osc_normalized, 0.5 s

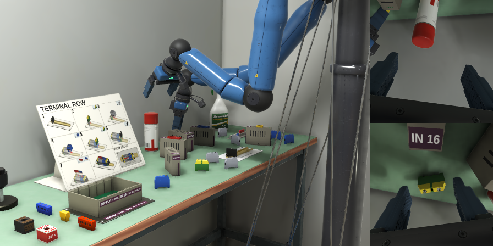R 609 3 64, 19 9 -98, -47 89 -1, 63. L 532 216 248, 63 -23 -74, 34 94 0, 94. Base. Camera -620 1608 490, 58 -79 -20, -80 -59 0

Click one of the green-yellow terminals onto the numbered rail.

[0.007, -0.008, -0.148, 0.012, 0.007, -0.014, -0.34, 0.000, 0.000, 0.000, 0.000, 0.000, 0.000, -1.00, 0.000, 0.000, 0.000]
